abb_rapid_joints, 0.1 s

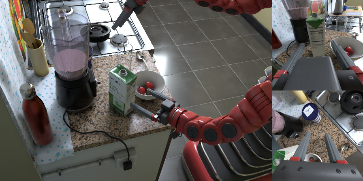R joints -9 14 28 23 45 -34 -127, 704 -313 235, 49 -12 -86, -68 -67 -29, 42. L joints 35 27 -17 -14 -71 21 24, 695 -2 134, 49 -85 -21, -86 -50 0, 80. Torso joints 851. Camera 948 553 846, -25 -62 -74, -95 30 7
T_ROB_R: MoveAbsJ [-8.8,13.6,28.4,22.7,45.4,-34.2,-126.8], vmax, fine, tool0;
T_ROB_R: g_MoveTo 42.2;
T_ROB_L: MoveAbsJ [35.2,27.0,-16.6,-14.0,-71.3,21.0,23.6], vmax, fine, tool0;
T_ROB_L: g_MoveTo 80.0;
Set_torso [850.7];

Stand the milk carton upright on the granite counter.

T_ROB_L: MoveAbsJ [34.9,26.9,-16.4,-13.8,-71.7,20.9,24.0], vmax, fine, tool0;
